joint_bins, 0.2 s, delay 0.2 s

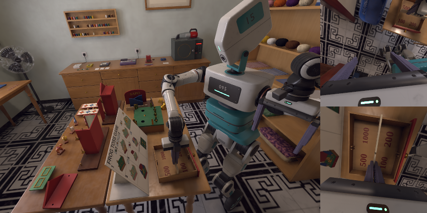R joints 96 -1 -110 66 -76 75 -4, 503 37 65, 0 0 -100, -93 38 0, 4. L joints 159 71 -118 116 -53 115 -132, 291 339 359, 0 0 -100, 0 -100 0, 128. Torso joints 327. Base. Camera 835 468 759, -43 -73 -53, -84 54 -5

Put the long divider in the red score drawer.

129 128 128 128 128 129 128 0 128 128 128 128 128 128 128 255 128 128 128 128
